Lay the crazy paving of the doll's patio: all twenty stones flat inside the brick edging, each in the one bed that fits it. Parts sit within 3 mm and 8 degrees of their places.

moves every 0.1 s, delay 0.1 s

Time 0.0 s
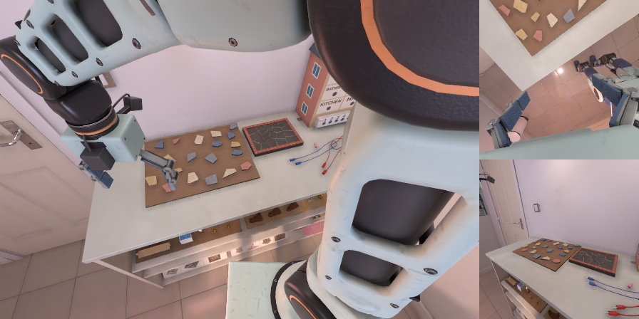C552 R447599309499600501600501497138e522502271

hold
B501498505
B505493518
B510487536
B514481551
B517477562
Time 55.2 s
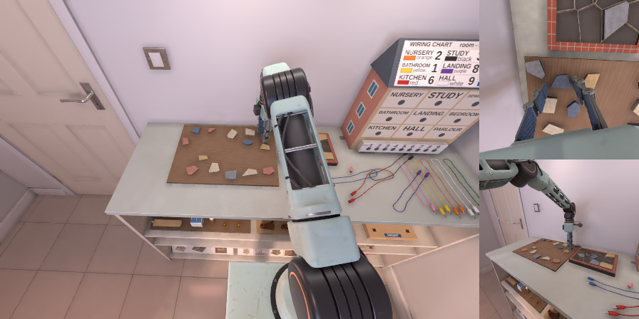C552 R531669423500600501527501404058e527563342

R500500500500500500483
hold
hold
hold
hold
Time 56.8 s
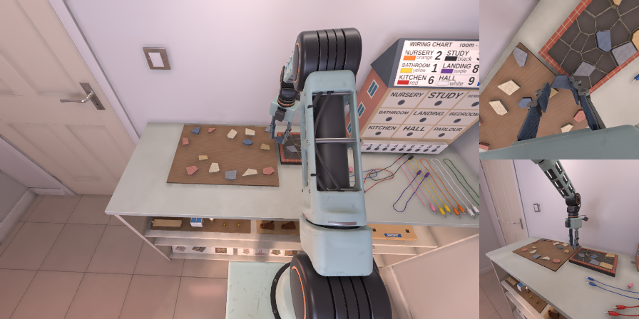C552 R550658403500600501592501461046e541539330

R528505469499460500500
R527506471499462500500
R522507477499468500500
R517506482500476500500
R509505489500486500500
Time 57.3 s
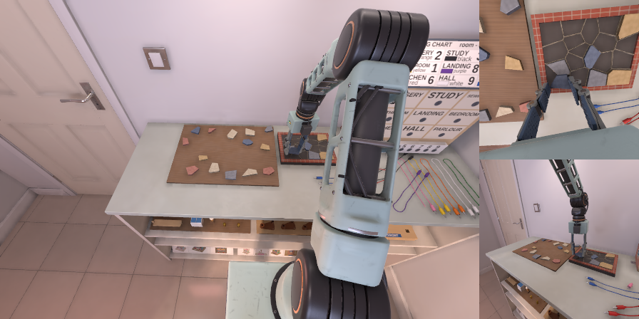C552 R562661389500600501597500523046e553533324

R504502495499494500500
R502501499499498500500
R501500500500499500500
hold
hold
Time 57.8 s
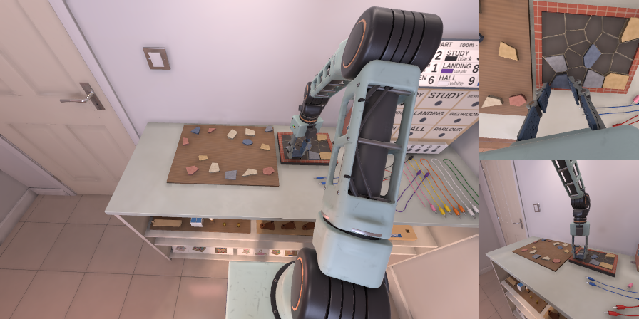C552 R564662388500600500596500529046e555533324

hold
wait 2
R499504500
R499507500
R500508500501499500500
R500508499
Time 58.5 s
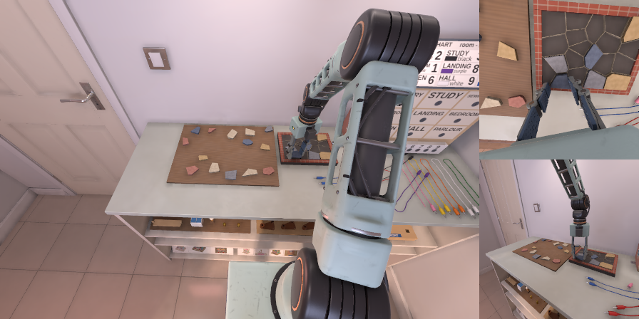C552 R564664388500600501595500530046e555534324

R500506499
R500503500
hold
hold
R500500500500500499510
R500500500500500499507
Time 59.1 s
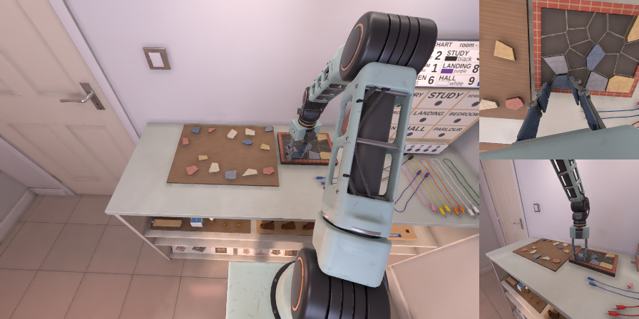C552 R564666388500600501595500530046e555535325

hold
hold
R499499500
R498494502
R497489505500501500500
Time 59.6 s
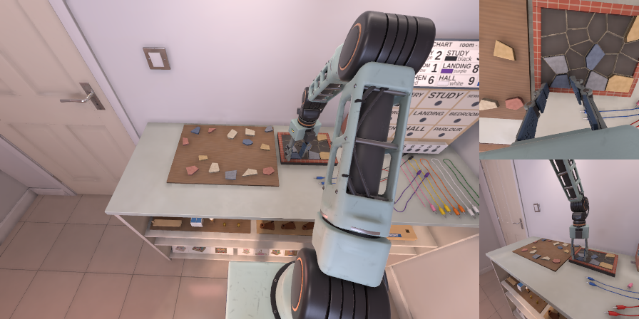C552 R563665388500600501595499530053e554534325

R493487514
R488488524501502501500
R482491536501503501500
R477495545502503500500
R473499552502503500500
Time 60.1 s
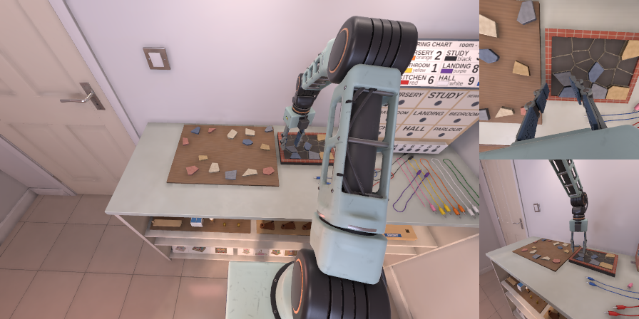C552 R555659404500600503597500526053e550539330

R473503552502503500500
R474506551503503500500
R475508549503503500500
R479509541503503501500
R485509531503502501500
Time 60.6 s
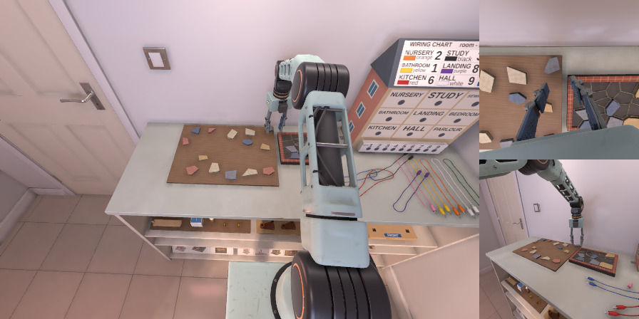C552 R542662429499600505598500520053e542564342

R492505518
R496502509
R498501504501501500500
hold
hold
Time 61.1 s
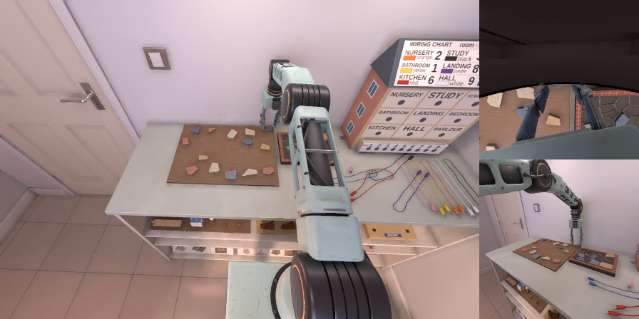C552 R539663434499600507598499519053e540572344

hold
hold
R501504501501499500500
R501508501
R501511500
R500510500500499500500
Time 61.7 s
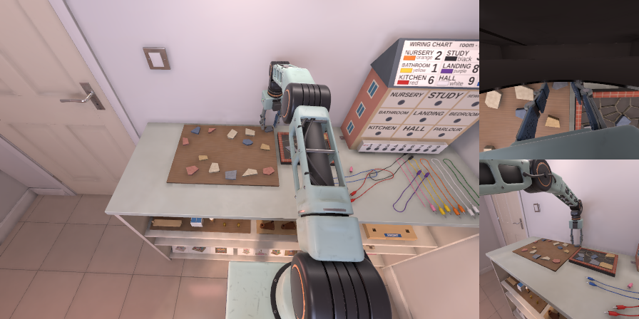C552 R540665435499600508598499520053e540572344

R500507500
R500503501
hold
hold
R500500500500500500484
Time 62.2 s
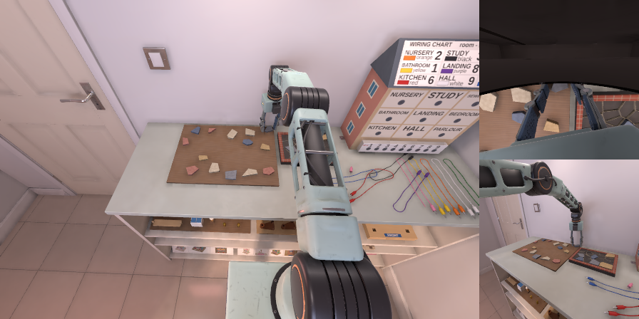C552 R540668435499600508598499521053e540574345

hold
hold
hold
hold
hold
R501492498500502500500
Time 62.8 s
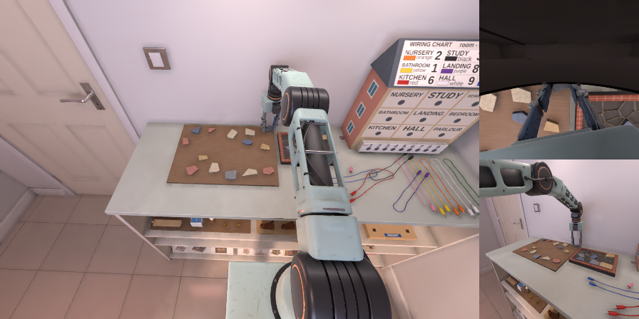C552 R540668435499600508598499521042e540574345

R503483496500506500500
R509477491500514500500
R516478483500523500500
R524484475500534500500
R530490469499543500500
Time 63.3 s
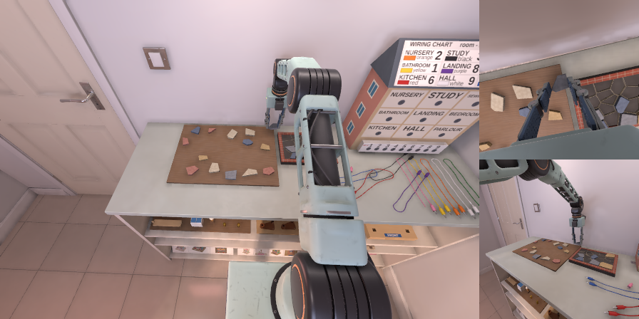C552 R546659428502600509599500486042e541557340

R533496465499548500500
R534500465499550499500
R535504464499551499500
R532506468499546499500
R527507473500538499500
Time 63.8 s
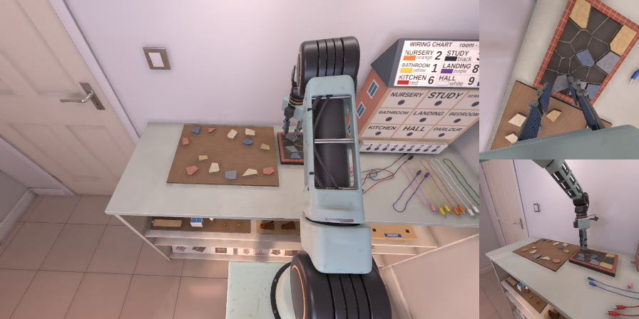C552 R565659409507600504549500413042e540544334

R519507480500528500500
R511504488499517500500
R505503494499509500500
R502501498
hold
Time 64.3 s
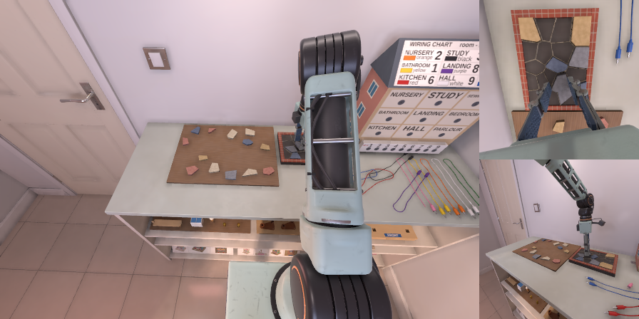C552 R570662403508600501521500402042e540543333

hold
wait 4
R500504500
R500507500501499500500
R500509500
R500508500
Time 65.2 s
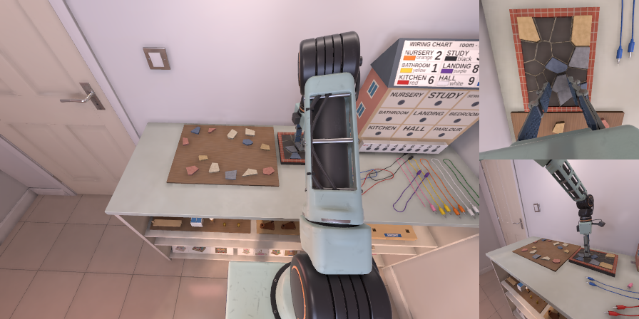C552 R570663403508600502522500402042e540544333

R500506500
R500503500
hold
hold
R500501500500499501510
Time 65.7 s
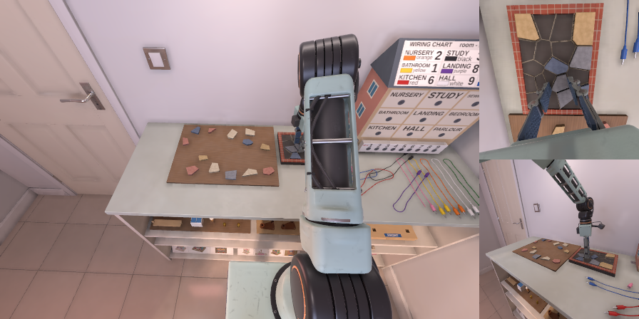C552 R570666403508600502522501402042e540545334

R500500500500499501507
R500500500500500500500
hold
R500497500500499500500
R499492499500497500500
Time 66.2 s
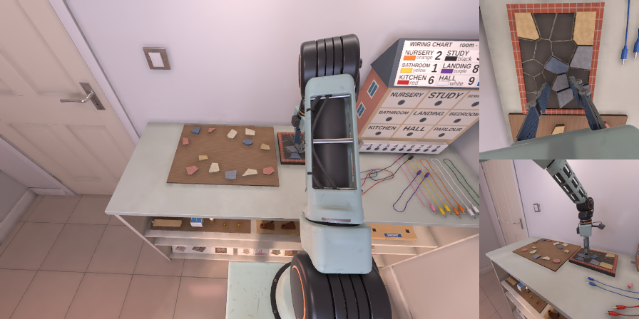C552 R570665403507600502523501403049e541545334

R495488497500492500500
R489486494500484500500
R484489490500475501494
R479492487499466501500
R475496484499459501500
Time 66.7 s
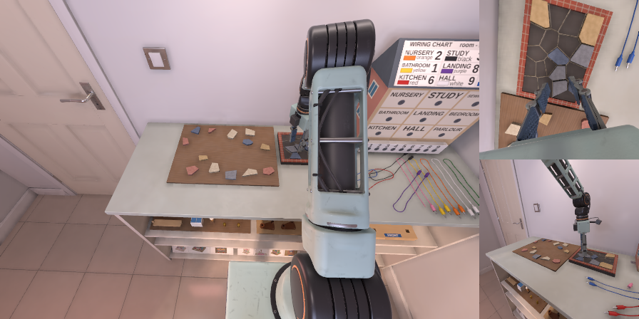C552 R564659399505600505557501418043e541536329

R472498484499455502500
R471499483499454502500
R471500483498453501500
R471500483498453501500
R471500483498454501500
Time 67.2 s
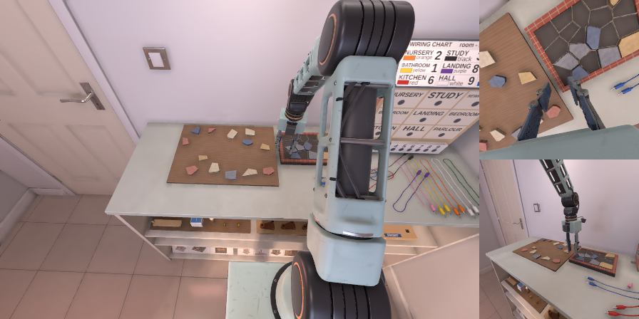C552 R550659391500600505598501481043e544530323

R472500483499455501500
R471500484499454501500
R472500484498454500500
R471500483498454500500
R471501484499455500500
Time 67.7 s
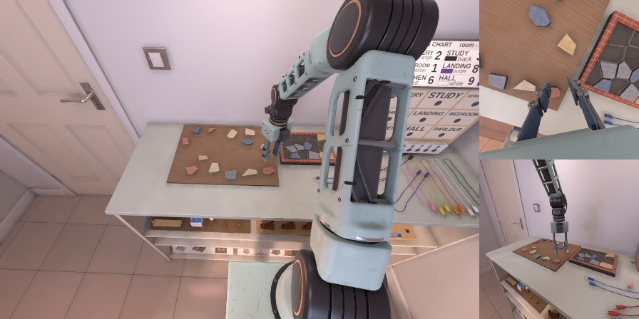C552 R532659381498600501572501569043e547527320

R471502483499453500500
R472504484499455500500
R472507484499456500500
R476508486500462499500
R482509489500471500500
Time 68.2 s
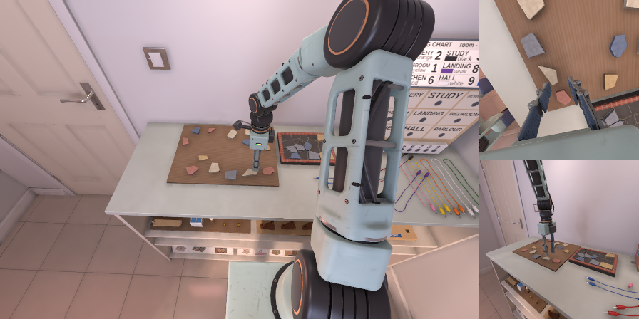C552 R518662372500600499499501600043e545527320

R487507492500479500500
R493504496500489500500
R497501498500496500500
hold
hold
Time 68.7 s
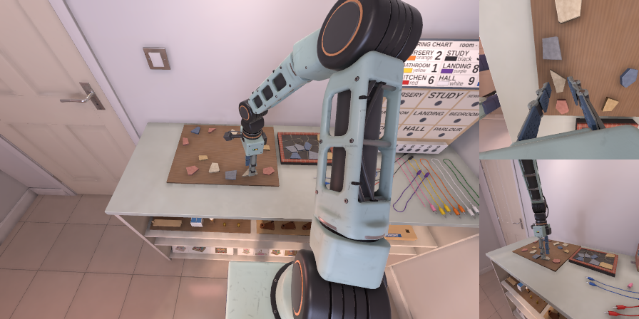C552 R514664370500600499478501597043e545528321

hold
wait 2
R499505501
R499509501501500501500
R499510500
R500509500502500500500
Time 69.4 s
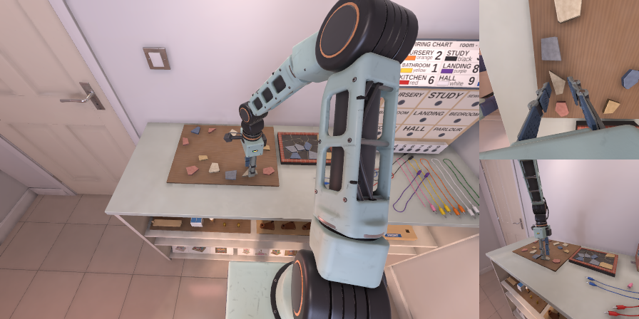C552 R514666370500600499478500598043e545529322

R499507500
R499504500
hold
hold
R500500500500500500483
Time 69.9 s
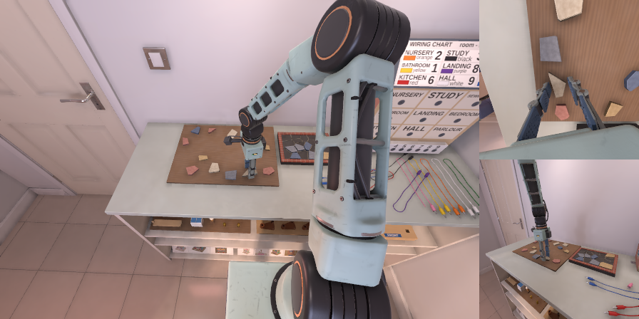C552 R513669370500600501478499598043e543530323

hold
hold
hold
hold
hold
R502491501500502500500
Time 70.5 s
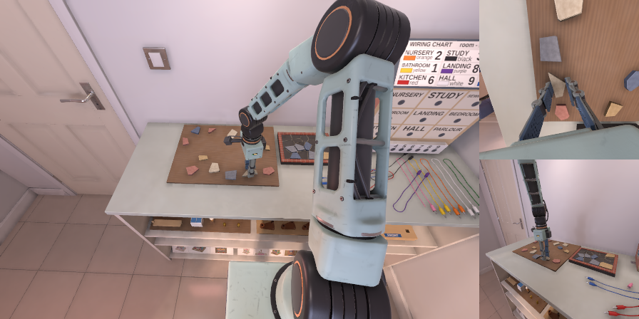C552 R513669370500600501478499598031e543530324

R504482502500505500500
R510478505500513500500
R517480510500522500500
R526485515500531500500
R534491519500540500500
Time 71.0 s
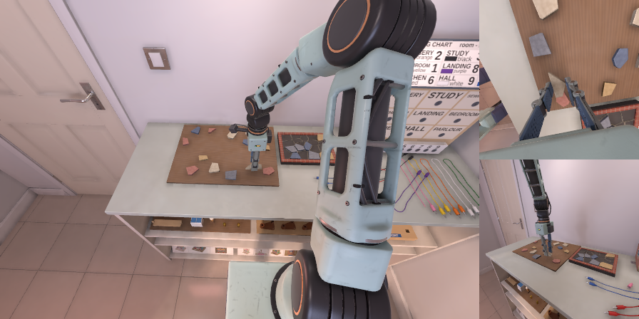C552 R521659374500600501511499599031e546525318

R538496521500545500500
R539500521500547500500
R539501521500547499500
R539502522500547499500
R538505522500546499500
